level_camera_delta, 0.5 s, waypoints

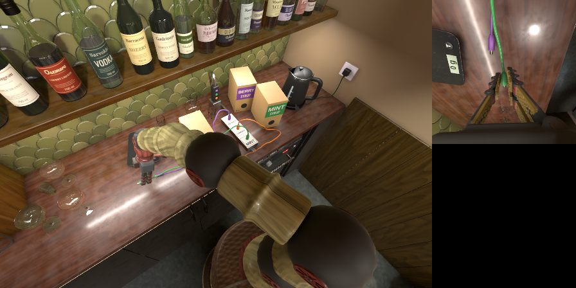R -321 848 382, -25 96 -13, 44 -1 -90, 14. Base. Camera 920, 0 83 56, 100 -1 0

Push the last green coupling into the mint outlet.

R635370495481544526486 B500500500
